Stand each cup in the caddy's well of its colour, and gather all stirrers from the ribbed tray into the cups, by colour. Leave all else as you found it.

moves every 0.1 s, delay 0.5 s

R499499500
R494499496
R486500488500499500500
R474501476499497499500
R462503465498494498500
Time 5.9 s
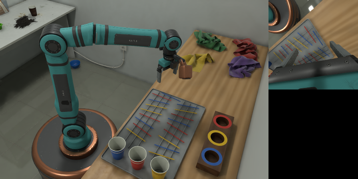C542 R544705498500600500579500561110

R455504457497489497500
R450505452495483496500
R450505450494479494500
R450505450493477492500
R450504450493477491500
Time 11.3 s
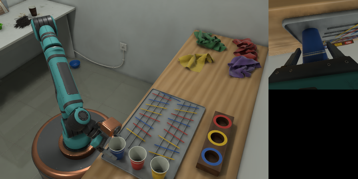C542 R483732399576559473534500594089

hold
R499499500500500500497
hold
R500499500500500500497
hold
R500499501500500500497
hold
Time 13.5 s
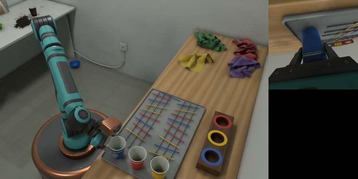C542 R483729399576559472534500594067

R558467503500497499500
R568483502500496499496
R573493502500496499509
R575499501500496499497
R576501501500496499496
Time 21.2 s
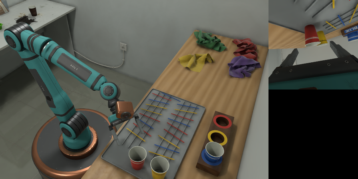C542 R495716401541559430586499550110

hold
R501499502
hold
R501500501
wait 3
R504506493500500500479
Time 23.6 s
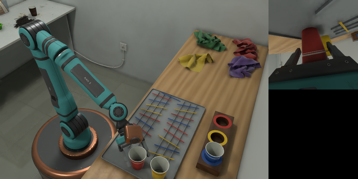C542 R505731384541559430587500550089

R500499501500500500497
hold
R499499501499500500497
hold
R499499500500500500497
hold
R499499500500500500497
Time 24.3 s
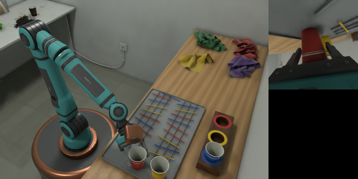C542 R505732384541559430587500550083

hold
R499499501500500500497
hold
R500498501500500500497
hold
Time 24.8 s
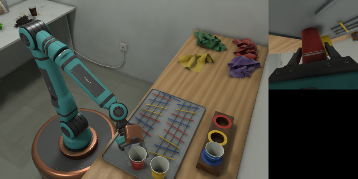C542 R505732384541559430587500550074

R500497501
R500489501
R502478502
R512468509500499500500
R523464518500498500497
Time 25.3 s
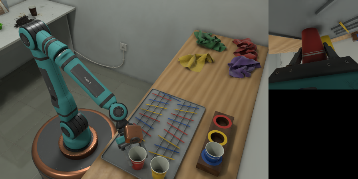C542 R505732384541559430587500550069

R538469529500496500496
R548478537500495500509
R556487542500492500500
R560493543500491500509
R561495543500489499500
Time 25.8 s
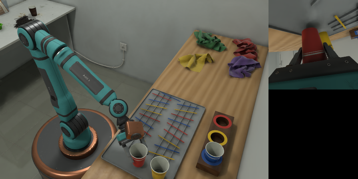C542 R507725386541559430586500550068

R562495543500489499500
R562496542500489499500
R563496541500489500500
R563496540500488500500
R564496539501488499500
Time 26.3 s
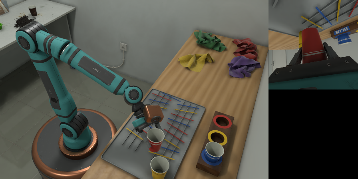C542 R527718400546559434582501558068

R564496537501488499497
R565496536500489499496
R565496535500489499509
R566496535500489499497
R566496533501489499500
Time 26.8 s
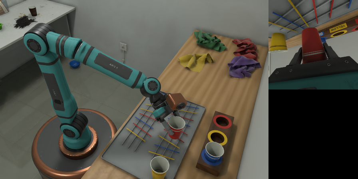C542 R552716417555559441572501569068

R566496532500489499500
R566497528500490499496
R565499524500491499509
R561503516500494500497
R554506509500496500496
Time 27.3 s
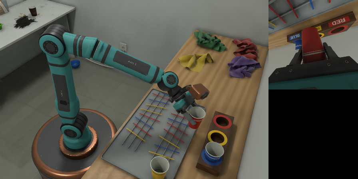C542 R579715432564559450561501579066

R543509502500498499509
R532509497500499499497
R518506496
R508502497500499499496
R502499499500499499509
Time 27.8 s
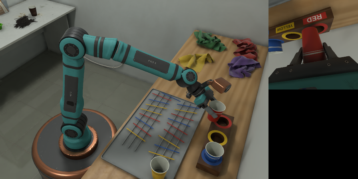C542 R605715442569559458551501586064

R499498500500500500497
R499498500500500500496
R499498500500500500509
R499498500500500500497
hold
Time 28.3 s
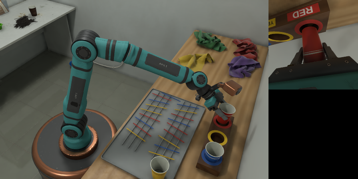C542 R616719442570559460550500587062

R499498500500500500509
hold
hold
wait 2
R497498500
hold
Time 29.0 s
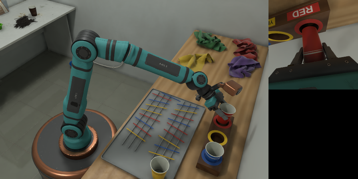C542 R616718442570559460550500587061

hold
R498498500
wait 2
R500506499
R502515498500500499500
R502522498
R501523499
R499520500
R498516500
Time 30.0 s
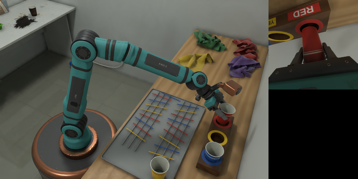C542 R616718441570559460550500587062

hold
R499504500
hold
hold
hold
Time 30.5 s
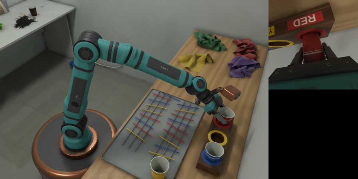C542 R617726441571558460550500587062

R499499500500500500540
R499499500500500500540
R499499500500500500540
R498498500500500500523
hold
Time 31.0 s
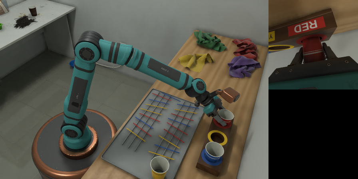C542 R617729441571558460550500587062

hold
R496494502
R490486506
R481475510
R470465513
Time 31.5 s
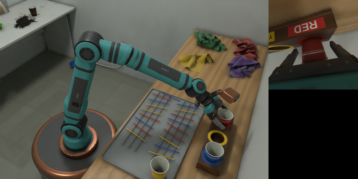C542 R617729441570558460550500587110

R459460510500502500500
R448460504500504500500
R440465494500506500500
R435474484500508500500
R434483474500510500500
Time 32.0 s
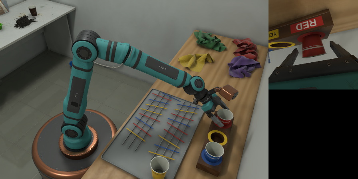C542 R613725443570559460550500587110

R434492467500512500500
R435497463500513500500
R435500461500513501500
R435501460500513501500
R436502460500512501500
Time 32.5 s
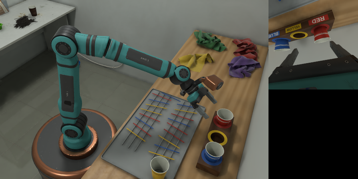C542 R592711442568558455555500583110

R436502460500513500500
R435502459500513500500
R435502459500513500500
R435501459500513501500
R436502459500512501500
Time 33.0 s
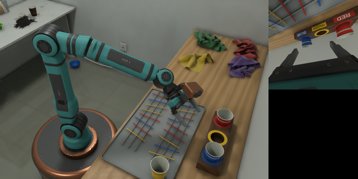C542 R566710426559559444569500573110

R437503459499511501500
R441505459499510500500
R449507460
R461510462500505500500
R476512466
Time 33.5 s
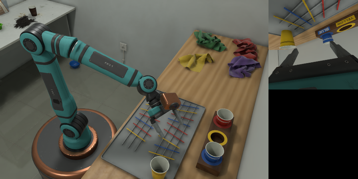C542 R540712410549559436580499560110

R487511474
R494507485
hold
hold
R500499500
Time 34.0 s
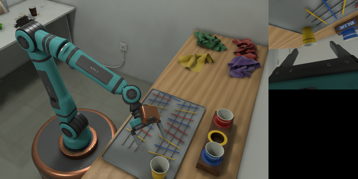C542 R519715393542559431586499551110

hold
hold
hold
hold
R500499501
hold
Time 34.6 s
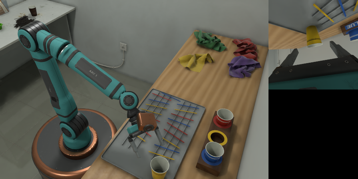C542 R517717388541559430586499550110

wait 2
R504506492500500500479
R509514484
R515522473
R518526469
R517526468
R516524471
R512518477
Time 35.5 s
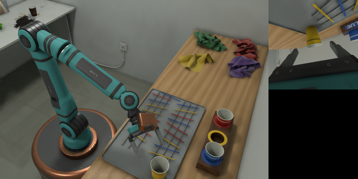C542 R518718388541559430586500550109

R509513483
R505507491
hold
R500500499
hold
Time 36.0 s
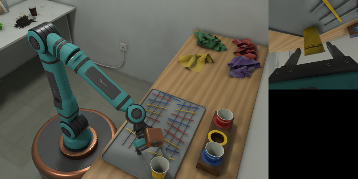C542 R525728376541559430586500550089

hold
R499499500500500500497
R499499500500500500496
hold
R499499501500500500497
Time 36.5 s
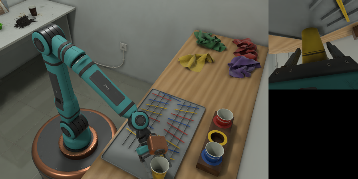C542 R528731371541559430586500550089

hold
R499498501499500500497
hold
R500498500500500500497
hold
R499499500500500500497
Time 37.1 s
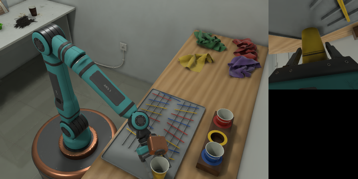C542 R528732371541559430586500550082

hold
R499499501500500500497
hold
R500499501500500500497
hold
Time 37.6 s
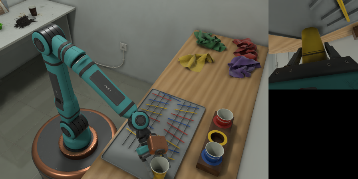C542 R528731371541559430586500550076

R499499500
R499493500
R499484501
R504472506
R513463515500498500500
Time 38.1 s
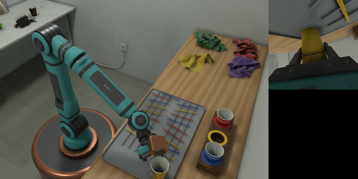C542 R528731371541559430586500550069

R526463526500496500500
R538471538500492500497
R547482545500489500496
R552490549500486500509
R556493549500485499497
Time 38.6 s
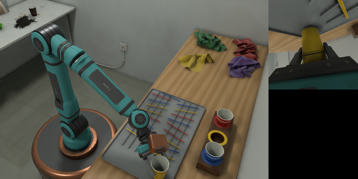C542 R528728372541559430586500550067

R558494548500485499500
R559494546500485499500
R561494543501485499496
R562494541501484499509
R563495539501484499497
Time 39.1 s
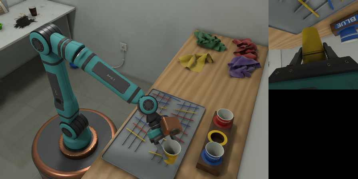C542 R542717386547559435581501559066

R564496537500484500509
R565497533500486500500
R563500525500488499500
R558504515500491499500
R548508505
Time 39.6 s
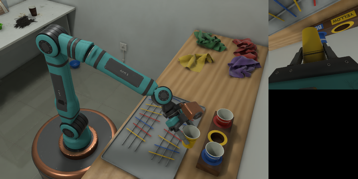C542 R567715404560559446567500574064

R537510498500497499500
R525509495
hold
hold
hold
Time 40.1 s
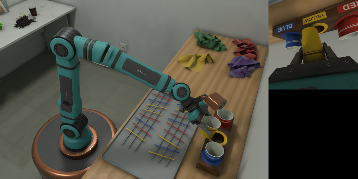C542 R594716417569559458551501586064

hold
hold
hold
hold
hold
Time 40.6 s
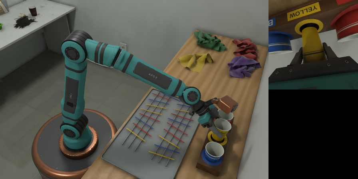C542 R603719416570559459550500587064

R498498500
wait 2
R499507499
R500516498
R501523498
R500524499
R499521500
R499515501
R499509501
hold
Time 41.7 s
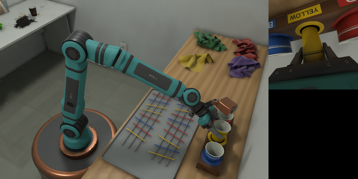C542 R603721415570559459550500587064

hold
hold
hold
R498498500500500500540
R498498500500500500540
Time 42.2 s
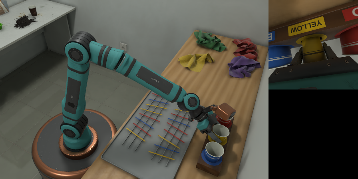C542 R603729415570559459550500587064

R498498500500500500539
hold
R499499500
hold
R494496503
R486491508
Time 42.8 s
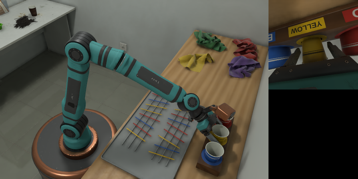C542 R603729415570559459550500587103

R474485513502501502500
R464480518504502506500
R459481519507504512500
R459483520510505516500
R461487518512506518500
R461488517514507519500
R460488515514507520500
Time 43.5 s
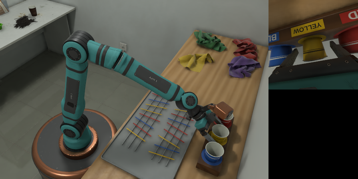C542 R600728417570559459550500586110

R458490513514507520500
R458496510514507519500
R459506508514507518500
R466515506512506515500
R476522504509504510500
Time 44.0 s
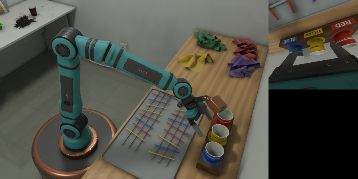C542 R584721424553576464556500583110

R486521502505502506500
R493514500
hold
hold
R499499500
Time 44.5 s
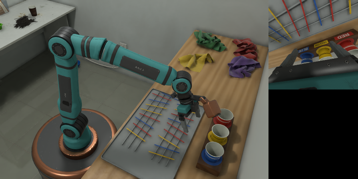C542 R568721428529593476564500577110

hold
R499500500500500500460
R499505500500500500460
R499510500500500500460
R499515500500500500460
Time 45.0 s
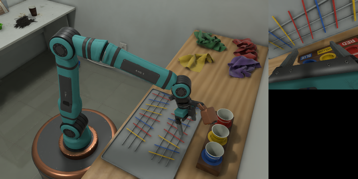C542 R565727429523595480565500576110

R499517500500500500460
R499517500500500500474
R499517500
R499517501
R498517501
R498516501
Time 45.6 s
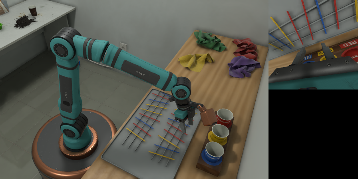C542 R565730429523595480565500576045

R499515500
R499510500
R499505500
hold
hold
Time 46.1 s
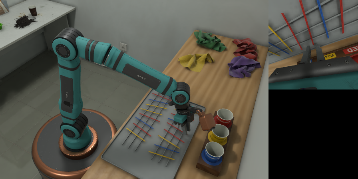C542 R565738429523595480565500576019

hold
R499498500500500499488
hold
hold
R499499500500500500497
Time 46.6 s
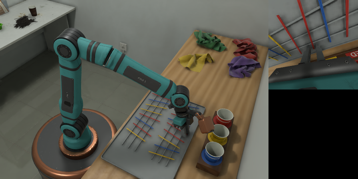C542 R565742429523595480565500576019

R499493500
R500482500
R504467502498500498509
R511453505495500495500
R518448509491499490500
R524448511488498486500
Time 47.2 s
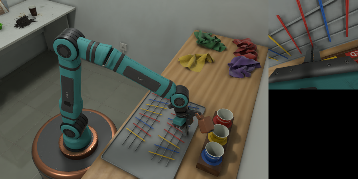C542 R565742429524595480565500576004

R527454511486498482500
R528457511485498481500
R529459512484498480500
R530460512483498480500
R531462511484497480500
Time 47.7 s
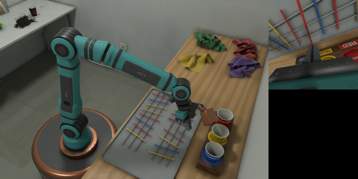C542 R568730430527593476565500576005

R532462511484497479500
R533462510484497479500
R535462509484497479500
R536463507485497479500
R537465505485497479500
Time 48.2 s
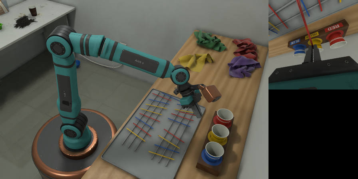C542 R580713434550576459563501578005

R538466502485498479500
R541467501485498479500
R545476499486498481500
R550493496488498484500
R545516495492498488500
